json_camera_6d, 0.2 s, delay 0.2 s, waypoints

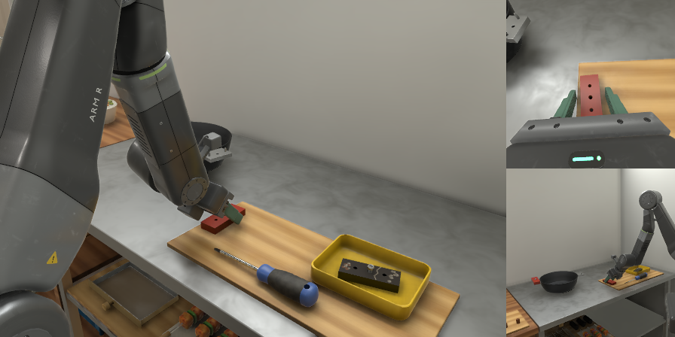R -58 87 827, 40 45 80, 80 26 -55, 54. Base. Camera 1312, 1 -91 -41
{"arm": {"position": [-0.058, 0.087, 0.827], "rotation": [0.449, -0.857, 0.251, 0.797, 0.258, -0.547], "gripper": 0.054}, "base": [0.000, 0.000, 0.000]}

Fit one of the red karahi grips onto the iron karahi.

{"arm": {"position": [-0.058, 0.089, 0.826], "rotation": [0.453, -0.857, 0.246, 0.791, 0.260, -0.554], "gripper": 0.054}, "base": [0.000, 0.000, 0.000]}
